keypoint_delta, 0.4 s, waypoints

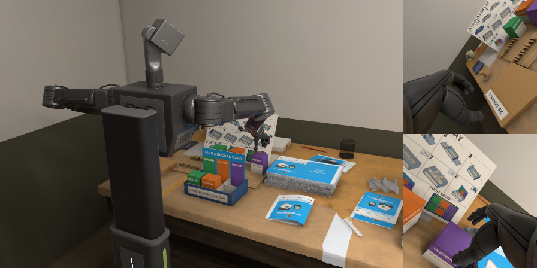R 282 723 1834, 0 99 11, 63 -9 77, 68, tips 13 -1 105, 20 80 106, 5 79 106, -9 34 56, -18 33 50. L -398 630 1884, -4 97 24, -57 18 -80, 40, tips 13 -13 104, 20 -65 106, 5 -66 105, -9 -34 55, -18 -33 50. Base. Camera 1672, -1 33 95, 100 3 0

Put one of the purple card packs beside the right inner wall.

R499547503496501495505499506t500497500i500504500m500504500r500500499l500500500 L500500500497501496502499503t500500500m500500500r500500499l500500499 B500500500
